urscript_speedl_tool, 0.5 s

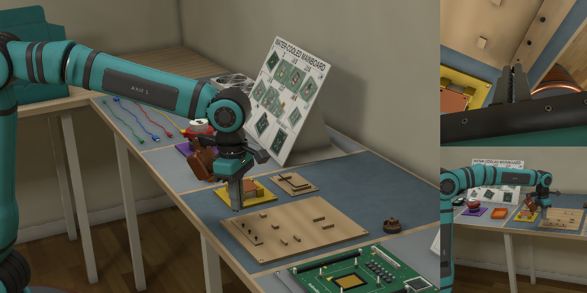R -21 716 1515, 0 100 0, -47 0 -88, 5. Camera 763, -3 35 93, 100 8 0

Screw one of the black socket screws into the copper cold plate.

speedl(in_tool([-0.023, -0.209, -0.005, 0.00, 0.00, -0.25]), a=5)
rq_move(255)
